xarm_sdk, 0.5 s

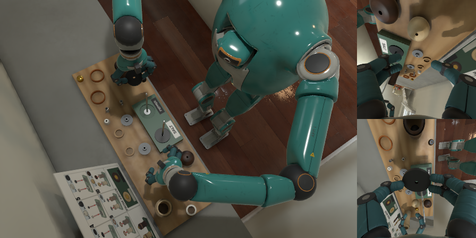R 476 -75 205, 1 1 -100, -100 7 -1, 47, tips 0 -32 130, 12 32 132, -12 30 130. L 536 186 112, -3 -49 -87, 95 26 -18, 57, tips 0 38 137, 12 -36 137, -12 -37 137. Base. Camera 647 326 1010, -25 -24 -94, -84 54 9
right.set_servo_cartesian([475.5, -75.4, 204.9, -179.7, 0.5, -94.1])
right.set_gripper_position(314)
right.move_thumb(0.0, -32.4, 130.4)
right.move_index(11.5, 32.1, 131.8)
right.move_middle(-11.5, 30.3, 130.4)
left.set_servo_cartesian([535.7, 186.0, 112.4, -168.3, 27.2, 110.6])
left.set_gripper_position(385)
left.move_thumb(0.0, 37.7, 136.6)
left.move_index(11.5, -36.4, 137.1)
left.move_middle(-11.5, -36.8, 137.4)
base.move(0.0, 0.0, 0.0)

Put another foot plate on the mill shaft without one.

right.set_servo_cartesian([468.9, -13.2, 211.8, -179.8, 0.5, -109.5])
right.set_gripper_position(212)
right.move_thumb(0.0, -27.1, 128.2)
right.move_index(11.5, 27.8, 130.9)
right.move_middle(-11.5, 27.4, 129.3)
left.set_servo_cartesian([536.6, 185.6, 113.2, -168.7, 27.3, 110.4])
left.set_gripper_position(386)
left.move_thumb(0.0, 37.8, 136.5)
left.move_index(11.5, -36.7, 137.1)
left.move_middle(-11.5, -36.0, 137.4)
